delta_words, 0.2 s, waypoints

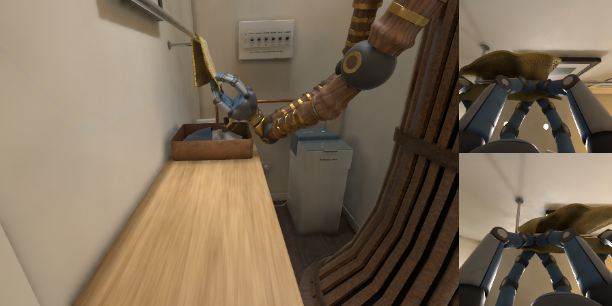R -46 57 1000, -70 -71 1, 49 -49 -72, 12, tips 0 -17 174, 15 -1 173, -1 14 173, -13 0 172. L -49 57 857, -70 -72 1, -52 49 -70, 11, tips 0 16 174, 15 1 173, -1 -14 173, -13 -1 172. Base. Camera 1202, -1 36 93, 100 3 0

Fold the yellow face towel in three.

R right 1 away 1 close 12t500503499i496501498m501496498r504500499 L right 2 tipaway 0 close 11t500497498i494499497m501505498r504501499 B500500500
